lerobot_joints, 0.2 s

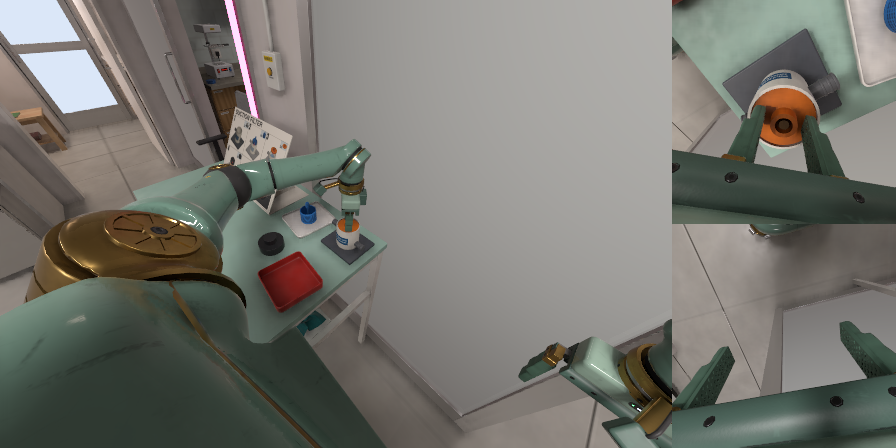R joints 93 34 -96 115 -126 101 -130, 396 -115 166, 0 0 -100, 0 100 0, 110. L joints 53 60 -50 87 -146 112 122, 475 428 101, -1 0 -100, 66 75 0, 39. Torso joints 387. Base. Head 49 43. Camera 104 62 579, 48 55 -68, 75 -66 0
{"right_j1.pos": 93.1, "right_j2.pos": 34.3, "right_j3.pos": -96.1, "right_j4.pos": 115.5, "right_j5.pos": -125.8, "right_j6.pos": 101.5, "right_j7.pos": -130.0, "right_grip.pos": 100, "left_j1.pos": 53.4, "left_j2.pos": 59.5, "left_j3.pos": -50.5, "left_j4.pos": 86.7, "left_j5.pos": -146.2, "left_j6.pos": 111.8, "left_j7.pos": 121.9, "left_grip.pos": 35, "t1.pos": 387.2, "forward.pos": 0.0, "left.pos": 0.0, "turn_left.pos": 0.0, "pan.pos": 48.7, "tilt.pos": 43.1}

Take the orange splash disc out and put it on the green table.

{"right_j1.pos": 93.1, "right_j2.pos": 34.3, "right_j3.pos": -96.1, "right_j4.pos": 115.5, "right_j5.pos": -125.8, "right_j6.pos": 101.5, "right_j7.pos": -130.0, "right_grip.pos": 100, "left_j1.pos": 53.5, "left_j2.pos": 59.5, "left_j3.pos": -50.5, "left_j4.pos": 86.5, "left_j5.pos": -146.2, "left_j6.pos": 111.8, "left_j7.pos": 121.8, "left_grip.pos": 0, "t1.pos": 387.2, "forward.pos": -0.1, "left.pos": 0.0, "turn_left.pos": 0.0, "pan.pos": 48.7, "tilt.pos": 43.1}
